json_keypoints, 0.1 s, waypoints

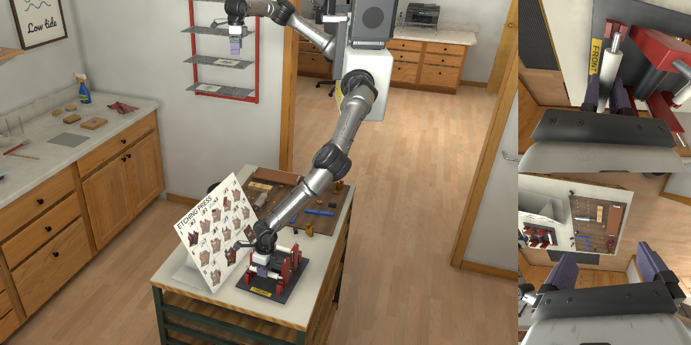R 544 -87 699, 0 0 -100, 0 -100 0, 94. L 380 662 98, 0 0 -100, -38 -92 0, 19. Base. Camera 345 1841 1195, 4 -86 -50, -100 -5 1
{"right": {"points": [544.1, -86.8, 819.4, 544.1, -29.9, 699.4, 544.2, -143.9, 699.5]}, "left": {"points": [380.1, 662.3, 218.3, 373.1, 643.9, 98.4, 387.9, 679.8, 98.3]}, "base": [0.0, 0.0, 0.000]}

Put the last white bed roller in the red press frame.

{"right": {"points": [544.1, -86.5, 818.3, 544.0, -29.4, 698.3, 544.1, -143.4, 698.3]}, "left": {"points": [380.2, 660.0, 202.8, 376.7, 651.0, 82.8, 384.4, 669.4, 82.8]}, "base": [0.1, 0.1, 0.000]}
